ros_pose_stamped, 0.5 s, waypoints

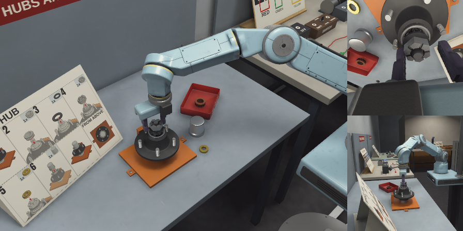R 519 502 1020, -1 -1 -100, 15 99 -1, 50. Base. Camera -83 948 1755, 56 -46 -69, -64 -77 0
pose: {position: {x: 0.5193, y: 0.5023, z: 1.0205}, orientation: {x: -0.073, y: -0.997, z: 0.005, w: 0.003}}
gripper: {position: 0.0500}
base: {forward: 0.0000, left: 0.0000, turn_left: 0.000}

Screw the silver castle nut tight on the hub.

pose: {position: {x: 0.5193, y: 0.5023, z: 1.0205}, orientation: {x: -0.076, y: -0.997, z: 0.003, w: 0.003}}
gripper: {position: 0.0016}
base: {forward: 0.0000, left: -0.0004, turn_left: 0.000}
